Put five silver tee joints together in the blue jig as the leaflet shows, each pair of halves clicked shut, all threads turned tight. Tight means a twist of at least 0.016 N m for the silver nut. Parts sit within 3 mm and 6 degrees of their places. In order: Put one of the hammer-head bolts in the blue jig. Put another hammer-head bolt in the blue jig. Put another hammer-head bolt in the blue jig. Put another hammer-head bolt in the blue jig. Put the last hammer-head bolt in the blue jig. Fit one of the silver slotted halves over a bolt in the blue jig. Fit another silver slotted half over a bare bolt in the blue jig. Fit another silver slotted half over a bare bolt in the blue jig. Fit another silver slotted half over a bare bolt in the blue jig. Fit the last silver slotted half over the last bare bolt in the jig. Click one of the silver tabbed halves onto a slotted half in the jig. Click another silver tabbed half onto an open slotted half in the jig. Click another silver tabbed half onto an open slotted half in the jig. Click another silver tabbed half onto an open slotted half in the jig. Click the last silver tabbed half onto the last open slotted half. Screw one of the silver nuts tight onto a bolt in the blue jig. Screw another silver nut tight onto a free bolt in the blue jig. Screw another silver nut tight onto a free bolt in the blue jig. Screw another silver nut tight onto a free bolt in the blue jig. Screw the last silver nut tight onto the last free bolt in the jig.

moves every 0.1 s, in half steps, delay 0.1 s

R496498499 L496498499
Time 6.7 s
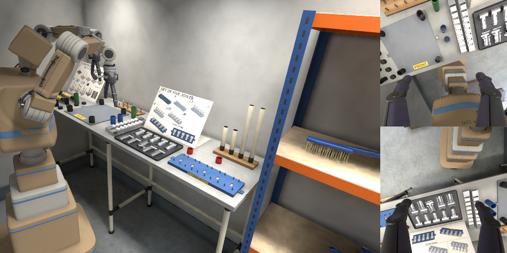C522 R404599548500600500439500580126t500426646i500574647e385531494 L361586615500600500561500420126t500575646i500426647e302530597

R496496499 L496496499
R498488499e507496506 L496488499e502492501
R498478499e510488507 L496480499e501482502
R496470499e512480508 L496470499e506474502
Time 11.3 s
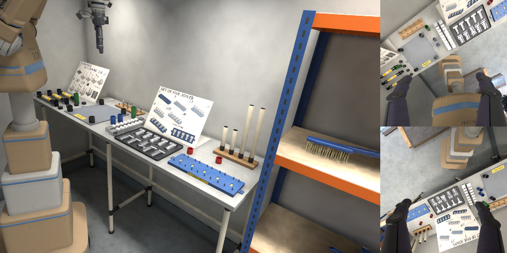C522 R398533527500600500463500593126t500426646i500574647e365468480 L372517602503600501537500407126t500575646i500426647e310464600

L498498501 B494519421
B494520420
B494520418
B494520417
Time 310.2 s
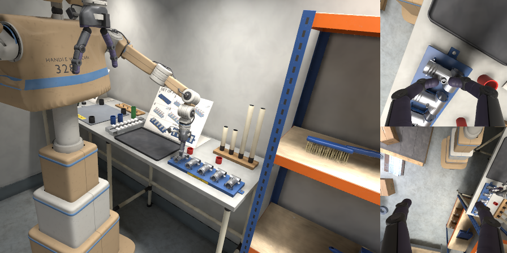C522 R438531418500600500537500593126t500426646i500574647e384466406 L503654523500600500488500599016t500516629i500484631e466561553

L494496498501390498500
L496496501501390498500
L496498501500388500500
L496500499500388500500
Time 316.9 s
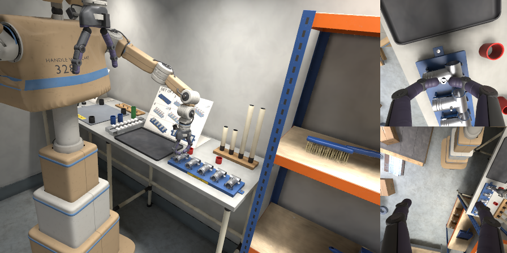C522 R438531418500600500537500593126t500426646i500574647e384466406 L503654523500600500557500582016t500517630i500484631e467560554

L496496501500390500500
L494498500500390500500
L496496499500390500500
L496496499502386501500
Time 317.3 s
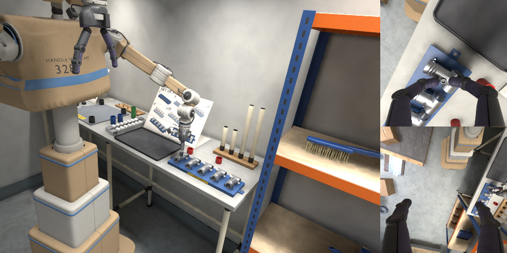C522 R438531418500600500537500593126t500426646i500574647e384466406 L503654523500600500478500598016t500517630i500484631e465563555

L496496501502388501500
L496498501500388500500
L496498499501390498500
L496500501501388498500
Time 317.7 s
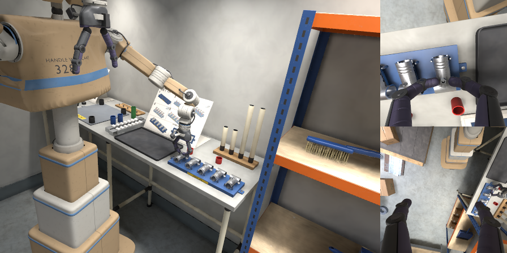C522 R438531418500600500537500593126t500426646i500574647e384466406 L503654523500600500412500548016t500517630i500484631e464565554

L496500501500398500500
L496498501500436500500
hold
Li500499500
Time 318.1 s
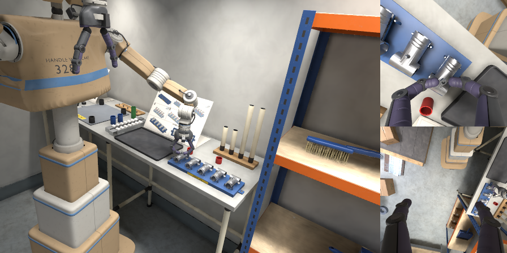C522 R438531418500600500537500593126t500426646i500574647e384466406 L503655523500600500400500491016t500517630i500484631e462567555

hold
Lt500495500i500505500
L496498499500504500500i500505500
L496498499500512500500t500495500i500505500
L496496499500538500500t500497500i500499500
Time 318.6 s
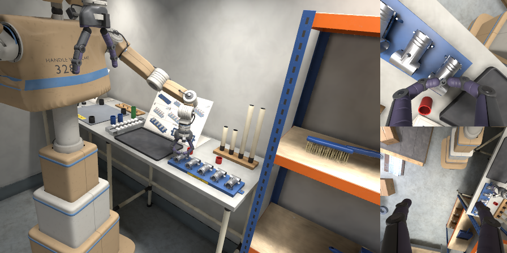C522 R438531418500600500537500593126t500426646i500574647e384466406 L503655523500600500400500493009t500513630i500487630e463567554

L496496501500566500500t500501499i500501499
L496496501500588500500t500500498i500505497
L498496501498602499500t500498498i500509496
L496496501498610499500
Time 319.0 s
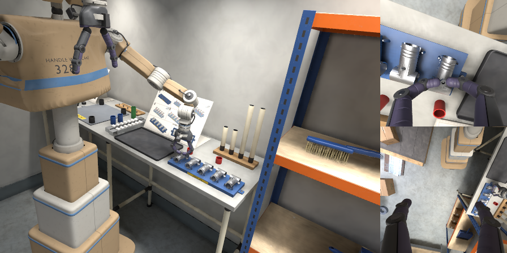C522 R438531418500600500537500593126t500426646i500574647e384466406 L503655523500600500411500545008t500513629i500489629e464565554

L496494501500610500500t500495498
L496494501500612500500i500506498
L496496501498610499500
L496496501498614499500
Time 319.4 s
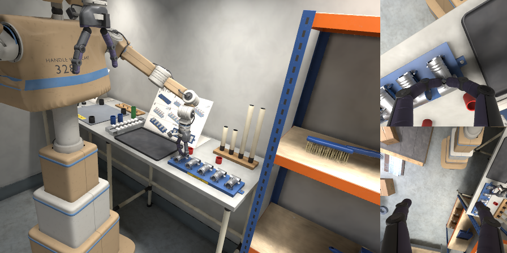C522 R438531418500600500537500593126t500426646i500574647e384466406 L503655523500600500473500596006t500512629i500490630e465563554

L496496501500610500500i500507497
L498496501501612498500
L496496501501612498500
L496496501500612500500
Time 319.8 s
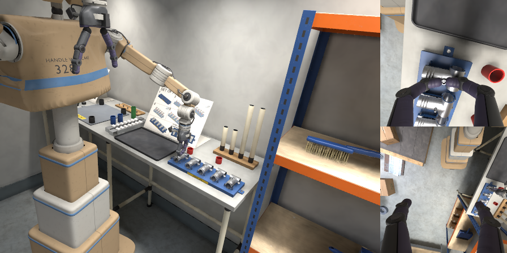C522 R438531418500600500537500593126t500426646i500574647e384466406 L503655523500600500553500585005t500512629i500490630e466560554

L496496501500612500500
L498496501500612500500
L496496501500612500500
L496496501500610500500
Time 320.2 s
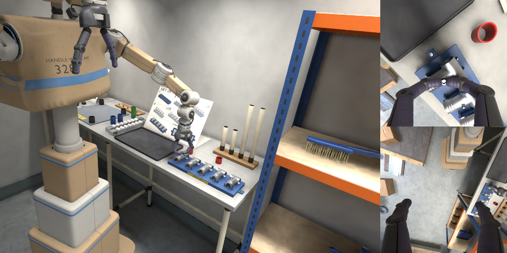C522 R438531418500600500537500593126t500426646i500574647e384466406 L503655523500600500598500517005t500512629i500490630e468557553

L498496501500612500500
L498496501500614500500
L496494501498610499500
L496496501498610499500
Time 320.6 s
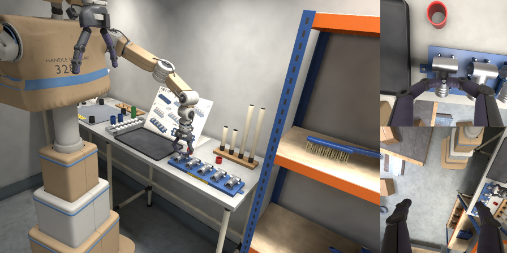C522 R438531418500600500537500593126t500426646i500574647e384466406 L503655523500600500579500439005t500512629i500490630e469554552

L498496501500612500500
L496494501500610500500
L496496499498612499500
L498496501498612499500
